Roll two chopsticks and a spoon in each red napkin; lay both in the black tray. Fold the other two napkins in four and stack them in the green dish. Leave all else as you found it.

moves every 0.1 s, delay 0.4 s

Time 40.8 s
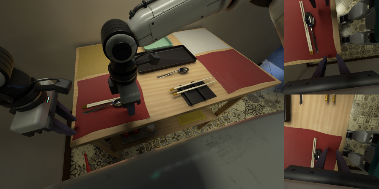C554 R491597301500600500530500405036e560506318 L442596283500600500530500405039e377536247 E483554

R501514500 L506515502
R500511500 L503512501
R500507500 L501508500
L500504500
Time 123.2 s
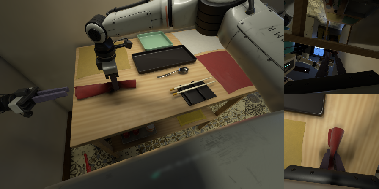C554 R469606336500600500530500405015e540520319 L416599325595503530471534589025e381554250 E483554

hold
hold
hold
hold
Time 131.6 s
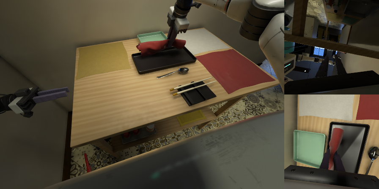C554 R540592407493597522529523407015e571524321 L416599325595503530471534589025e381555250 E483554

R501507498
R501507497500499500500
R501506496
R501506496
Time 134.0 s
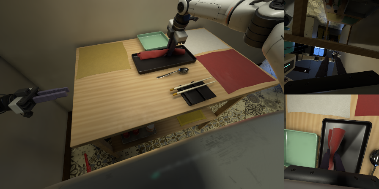C554 R541604403494598520529521407015e575529321 L416599325595503530471534589025e381555250 E483554

R499500502
R500501502500500500508
R500500502
R500501501
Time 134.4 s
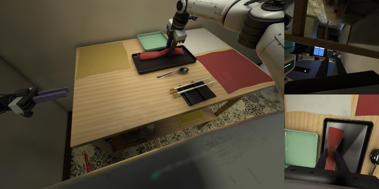C554 R541603404494598520529520406040e573530321 L416599325595503530471534589025e382555250 E483554

hold
hold
hold
R500500501
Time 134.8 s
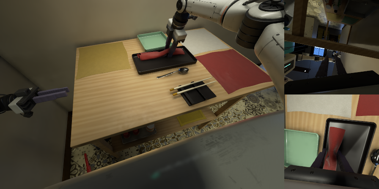C554 R541603404494598519529520406048e572530322 L416599325595503530471534589025e381555250 E483554

hold
hold
hold
R500499500
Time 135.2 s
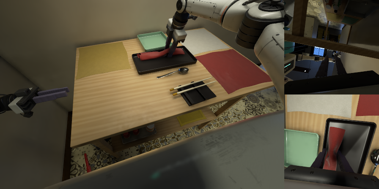C554 R541603404494598519529520406048e572530322 L416599325595503530471534589025e381555250 E483554

R500496500
R500492499
R500490498
R500489498e504490497
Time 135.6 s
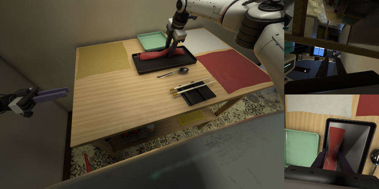C554 R541603404494598519529520406048e572530322 L416599325595503530471534589025e381555250 E483554

R501488498501499500500
R501487498
R501487498
R500488498
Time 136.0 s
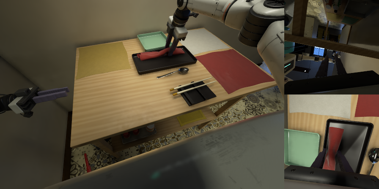C554 R541600404494598520529521406048e573528321 L416599325595503530471534589025e381555250 E483554

R500489498
R500492499
R500495499
hold
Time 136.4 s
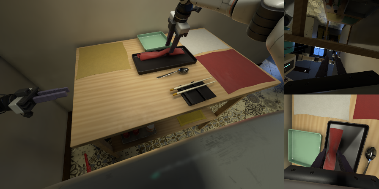C554 R541594403494598521530521407048e575525321 L416599325595503530471534589025e382555250 E483554

hold
hold
R501499497 L500499499500500502500
R501497492499500500500 L500499497500500505503
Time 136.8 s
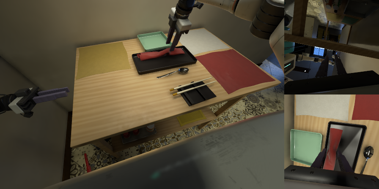C554 R541591402494598520530521407048e576523320 L416599325595503530471534589025e382555250 E483554

R502493486498500499500 L500498494500501509500
R502491481497500499500 L499498492500502512500
R503490478497500499500 L499498491499502513500
R504491477497500499497e516489492 L499497491499501514500e487477480
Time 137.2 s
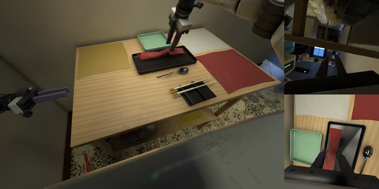C554 R541591401494598520530521407048e578522320 L416599325595506530470533589025e380552249 E483554

R503492476497500499500 L499497491500501514500e488478479
R501494476497500500500 L498497491500502514503e491481481
R500497476497500500500 L498497491499502515500e492483480
R500499475 L498496491499502515500e493485481
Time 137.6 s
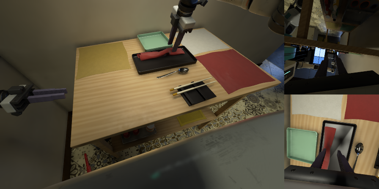C554 R543587392495599516530517406048e585518317 L416598321593524528466528590028e374542242 E483554

R500499474498500499500 L498496491500502514500
R500500475498500499500 L498497491500501514503
R499500475497500500500 L497497491499501514500
R500500475497500500497 L497496490499502514500e497491487
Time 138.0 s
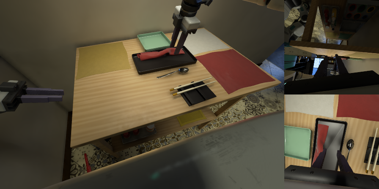C554 R543585383496599513530514406045e590516314 L415596317587542526463521590031e371536235 E483554

R500500475 L498497489498502514500
R499500475498500499500 L497497487497502514503
R499500475 L498496486497502514500
R500500475498500500500e510497492 L497496485496502514500e499493489
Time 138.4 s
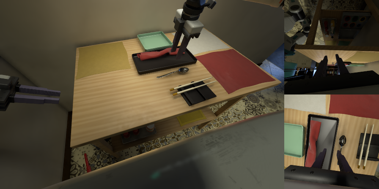C554 R543585370497599510530511405045e598515310 L414595313575562523461513591034e369528227 E483554

R500500475498500500500 L497496485496502513500
R500500475497500499500 L496497485496501513503
R499500474 L497496485496501514500
R499500474498500500497 L497496485496502514500e500495495
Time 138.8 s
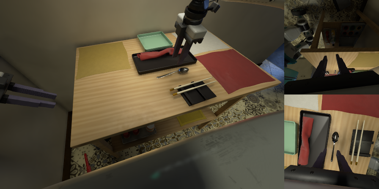C554 R543585359497600508530509405042e603514306 L413593307561577519461508592037e368524221 E483554

R500500475498500500500 L497496485496502514500
R500500475498500499500 L496496485496502514500
R500501475498500499500 L496495485496502514500
R500501475497500500500 L496495485496502513504
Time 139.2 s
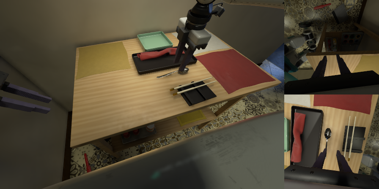C554 R542585348498600506530506405039e607514303 L411591301544589513461505592040e368521218 E483554

R499500475e507498493 L496495485496501513500
R499500475498500499497 L496494485496501514505
R500500476498500499500 L496494485496502513500
R500500478 L496495487496502512500
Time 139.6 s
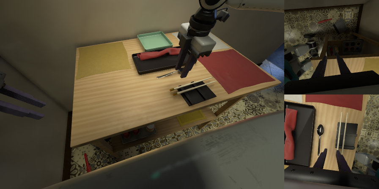C554 R543585337499600503530503405039e610515301 L410589294525597507463503593040e369517218 E483554

R500500483498500500500 L497496490497501509500
R500500489 L498497494498500506500
R499500495 L499499497
hold
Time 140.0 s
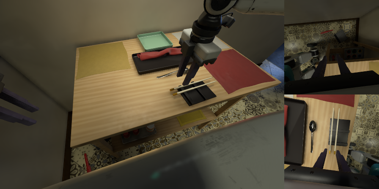C554 R542585327500600501530501405036e612515298 L408587288505600502464500593045e371513220 E483554

hold
hold
hold
hold
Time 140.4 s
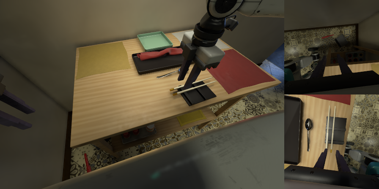C554 R542585324500600500530500405036e613515298 L407586286500600500464500593045e371511221 E483554

E492499
E470494
E438487
E404480
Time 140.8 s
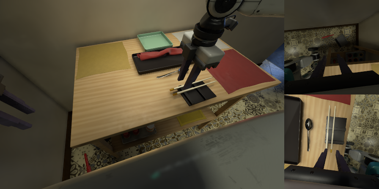C554 R542585324500600500530500405036e613515298 L407586286500600500464500593045e371511221 E483554

E378474
E365472
E368472
E385476
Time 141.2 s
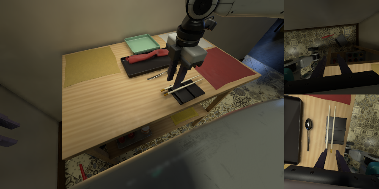C552 R522586330500600500549500413036e596516320 L398587264500600500445500584045e376512193 E471552

E415482
hold
hold
hold
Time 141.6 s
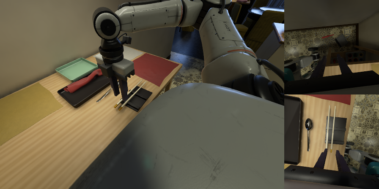C545 R466588325500600500588500453036e534518356 L396589203500600500409500542045e416514131 E438545

hold
hold
hold
hold
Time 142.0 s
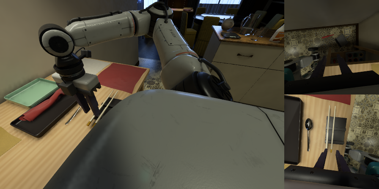C543 R450589317500600500595500468036e513519359 L402590186500600500403500526045e434515118 E429543

hold
B500500496
B500500489
B499500482
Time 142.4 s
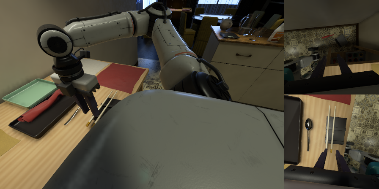C543 R450589317500600500595500468036e512519359 L402590186500600500403500526045e434515118 E429543

B499500475
R501500501 L500500501500501500500 B498500469
B498500463
B498500457
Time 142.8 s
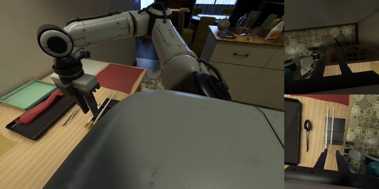C543 R450589317500600500595500468036e512519359 L402590186500600500403500526045e434515118 E429543

B498500451
B498500445
B498500440
R501500500 B497500436
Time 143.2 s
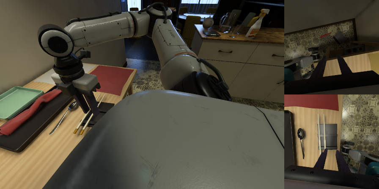C543 R450589318500600500595500468036e510519360 L402590186500600500404500526045e436515117 E429543

B497500432
L500500501 B497501428
B496501424
B496500421
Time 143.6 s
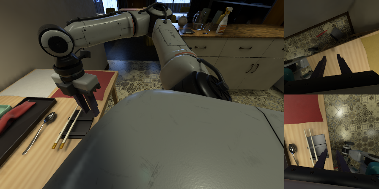C543 R450589318500600500595500468036e513519360 L402590186500600500404500527045e434515118 E429543

B497500419
B497500418
B496500417
B496500416
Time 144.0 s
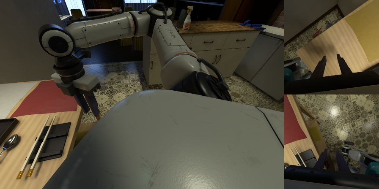C543 R451589318500600500595500468036e509519360 L402590186501600500404501527045e437515116 E429543

B496501416
B496501416
R500500500 B497500417
B497500419
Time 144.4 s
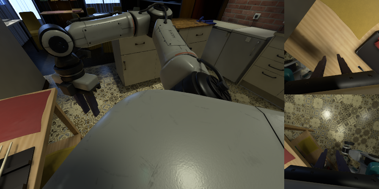C543 R451589318500600500595500468036e513519360 L402590186501600500404501527045e434515119 E429543

B497500421
B496500424
B496500427
B497500430
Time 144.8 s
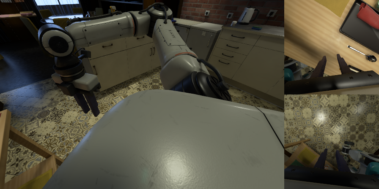C543 R451589318500600500595500468036e513519360 L402590186501600500404501527045e434515119 E429543

B498500434
B498500439
B497501444
L500499499 B497501450
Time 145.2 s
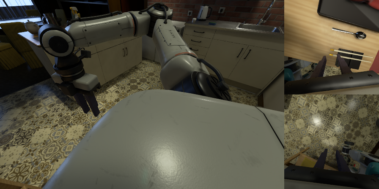C543 R451589318500600500595500468036e513519360 L402590186500600500404501527045e434515119 E429543

B498500455
R499500499 B499500461
R499500500 B499500467
B499500474
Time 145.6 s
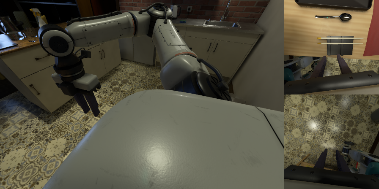C543 R451589318500600500595500468036e513519360 L402590186500600500404500527045e434515119 E429543

L501500499 B499500480
B499500487
R499500499 L500501499 B499500494
B502500499
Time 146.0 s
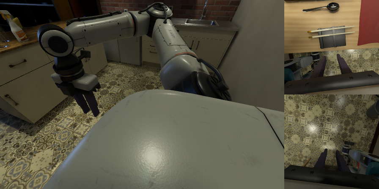C543 R450589318500600500595500468036e513519360 L402590186500600500404500527045e434515118 E429543

B508500500
B516500500
B524500500
B531500500
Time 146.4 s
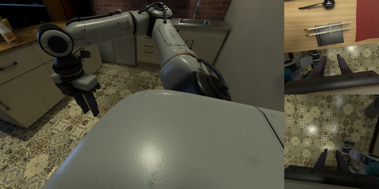C543 R450589317500600500595500468036e512519360 L402590186500600500404500527045e434515118 E429543

B538500500
B544500500
B550500500
B555500500
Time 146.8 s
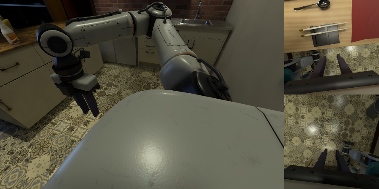C543 R450589317500600500595500468036e512519360 L402590186500600500404500527045e434515118 E429543

B559500500
B563500500
B566500500
B569500500
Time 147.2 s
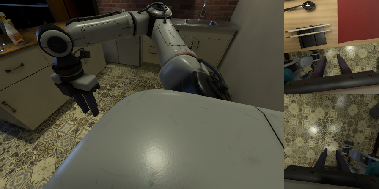C543 R450589317500600500595500468036e512519360 L402590186500600500404500527045e434515118 E429543

B570500500
B571500500
B571500500
B571500500
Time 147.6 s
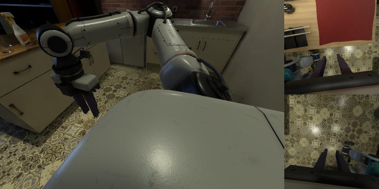C543 R450589317500600500595500468036e512519360 L402590186500600500404500527045e434515118 E429543

B569500500
B567500500
B563500500
B559500500
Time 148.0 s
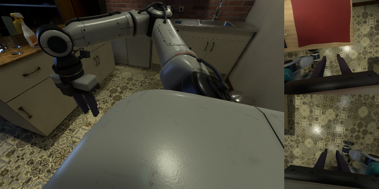C543 R450589317500600500595500468036e512519359 L402590186500600500404500527045e434515118 E429543

B555500500
B550500500
B544500500
B538500500
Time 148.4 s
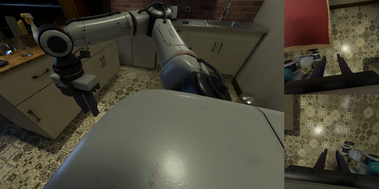C543 R450589317500600500595500468036e516519358 L402590186500600500404500527045e437515117 E429543

B531500500
B524500500
B516500500
B509500500
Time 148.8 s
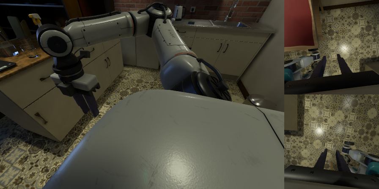C543 R450589317500600500595500468036e513519359 L402590186500600500404500527045e434515118 E429543

B503500502
B500500506
B501500512
B502500519
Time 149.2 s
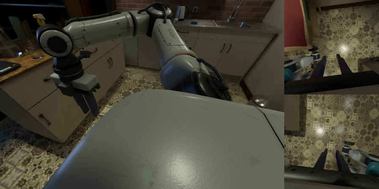C543 R450589317500600500595500468036e513519359 L402590186501600500404501527045e435515118 E429543

B503500526
L500500499 B504500533
B505500539
R499500500 L500500499500499500500 B505500545
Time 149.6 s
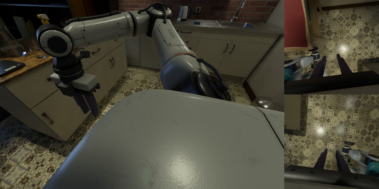C543 R450589317500600500595500468036e512519359 L402590186500600500404500527045e434515118 E429543

B505500550
B506500556
R500500499 B507501561
B507501566
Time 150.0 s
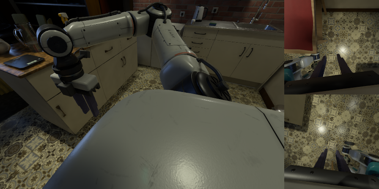C543 R450589317500600500595500468036e515519359 L402590185500600500404500526045e433515119 E429543

B507501570
R500500500 B507500573
B508500576
R499500500500499500500 B509500579
